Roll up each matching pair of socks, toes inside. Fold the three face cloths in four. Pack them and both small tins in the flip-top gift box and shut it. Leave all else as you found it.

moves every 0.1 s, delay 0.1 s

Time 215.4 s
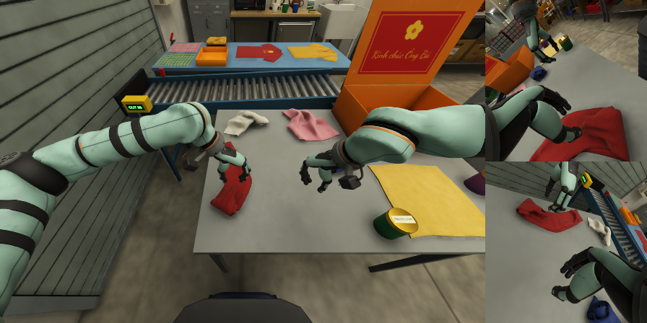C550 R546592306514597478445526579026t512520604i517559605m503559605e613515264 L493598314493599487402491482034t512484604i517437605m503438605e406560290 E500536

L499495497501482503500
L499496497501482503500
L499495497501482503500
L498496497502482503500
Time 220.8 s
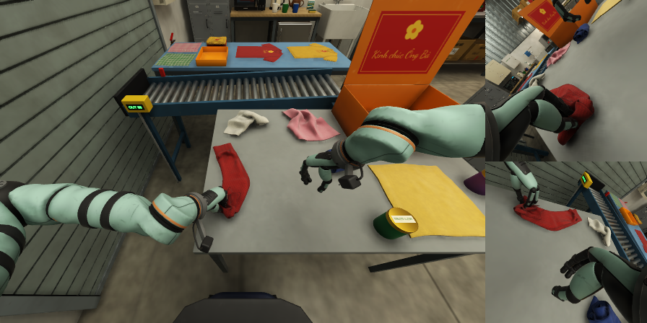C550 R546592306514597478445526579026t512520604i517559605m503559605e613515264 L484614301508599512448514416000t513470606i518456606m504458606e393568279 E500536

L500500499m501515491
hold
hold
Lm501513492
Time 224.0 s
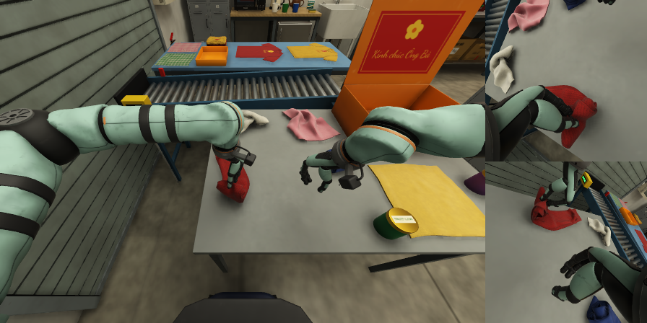C550 R546592306514597478445526579026t512520604i517559605m503559605e613514264 L491600313476585452462447424000t515470606i518457605m504461604e421544297 E500536

hold
hold
hold
hold
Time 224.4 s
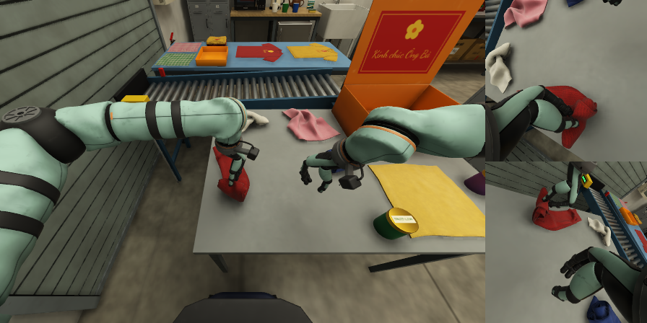C550 R546592306514597478445526579026t512520604i517559605m503559605e613514264 L492600314476583450463444425000t515470606i518457605m504461604e422544297 E500536

hold
L500500503497499502500
L501501507494497503500
L502502510492495503500
L503503511491495504500
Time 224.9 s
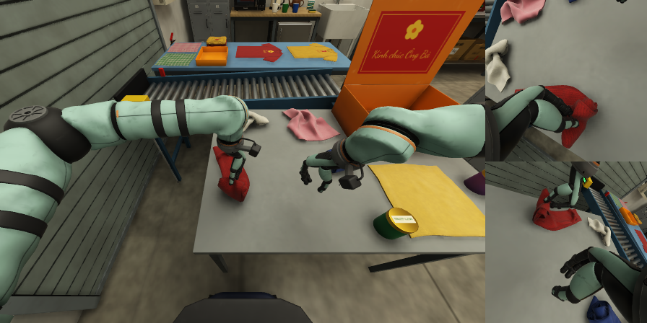C550 R546592306514597478445526579026t512520604i517559605m503559605e613514264 L492600315475580446466440427000t515470606i518457605m504461604e425544298 E500536

L502503512490494504500
L502504513490494504500
L501505513490494504500
L500506512490493504500
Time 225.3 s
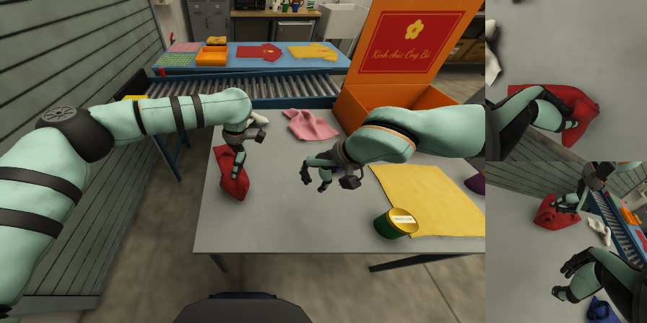C550 R546592306514597478445526579026t512520604i517559605m503559605e613514264 L494602321476569432476427435000t515470606i518458605m504461604e434545299 E500536

L500509513489492503500
L500512513488492503500
L499513511490492503500
L499511507492493502500e532522495
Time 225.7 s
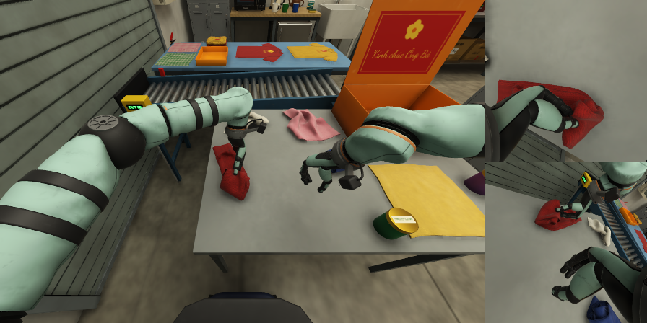C550 R546592306514597478445526579026t512520604i517559605m503559605e613514264 L494605326480556420486417446000t515470606i518458605m504461604e446550299 E500536

L499506503495496501500
L498502499
hold
hold
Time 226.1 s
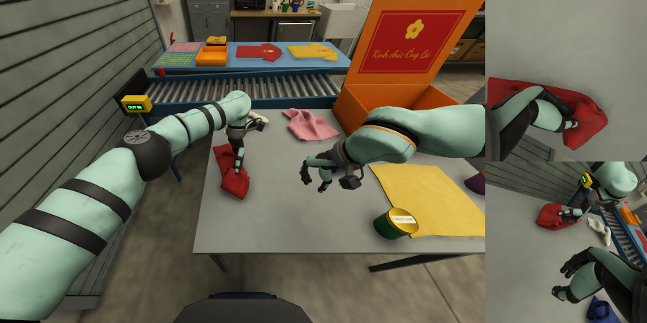C550 R546592305514597478445526579026t512520604i517559605m503559605e613514264 L494609329486546412493411454000t515470606i518458605m504462604e454556298 E500536

hold
hold
L499498497
hold
hold
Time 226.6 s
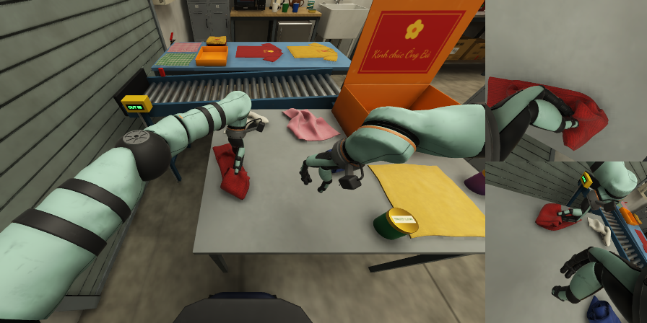C550 R546592306514597478445526579026t512520604i517559605m503559605e613514264 L494609329486547413493412454000t515470606i518458605m504462604e454555298 E500536

hold
L498498498t504460477i497523487m501509494
Lt501477489i499509494m500499498
Lt499498497i500491500m500487500
Lt498507499i499486500m500484501
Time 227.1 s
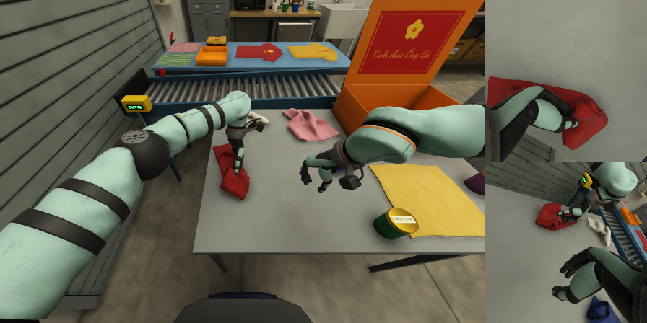C550 R546592306514597478445526579026t512520604i517559605m503559605e613514264 L494609329486547413493412454000t515469605i519456605m503459604e454555298 E500536

Lt498510500m500486501
Li499493500
Lt499503500i500498500m500498500
Li500501500
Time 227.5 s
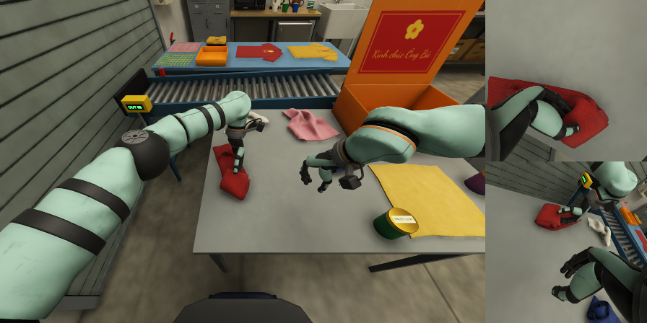C550 R546592306514597478445526579026t512520604i517559605m503559605e613514264 L494609329486547413493412454022t513477604i517443605m503443605e454555298 E500536

L499497498
Lm500501500e503505499
L499497498
L498497498
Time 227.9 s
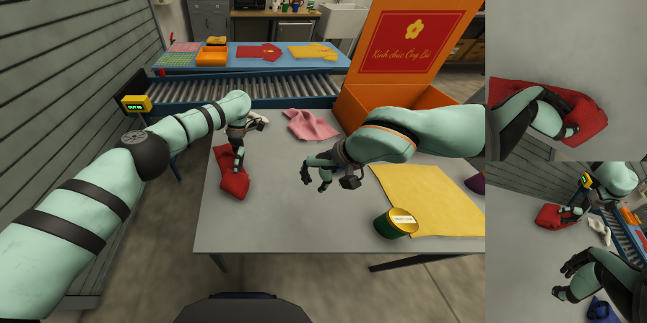C550 R546592305514597478445526579026t512520604i517559605m503559605e613514264 L494609329486547413493412454020t512477604i518445605m503444605e454556298 E500536

hold
L499497497
hold
hold
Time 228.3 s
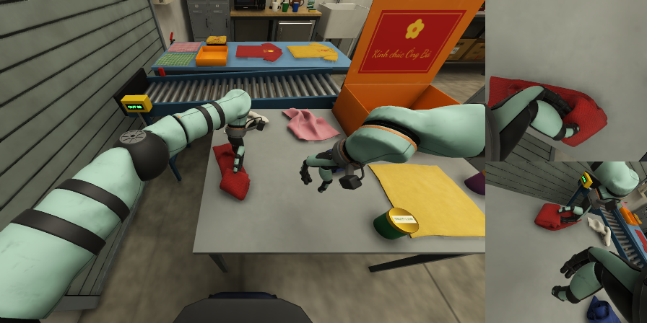C550 R546592305514597478445526579026t512520604i517559605m503559605e613514264 L494608329486547413493412454020t512477604i518445605m503444605e453556298 E500536

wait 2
L500490507505500499500
L501483516510500498500
L501482513511500498500
L500484508512500499500
